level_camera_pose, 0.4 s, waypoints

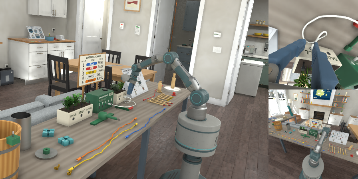R 18 653 2339, -20 98 -8, -33 -14 -93, 24. Base. Camera 743, 3 25 97, 99 -11 0
R504663835480598492467486407024 B500500500

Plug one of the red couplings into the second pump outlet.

R513656843460586531487528405024 B500499500
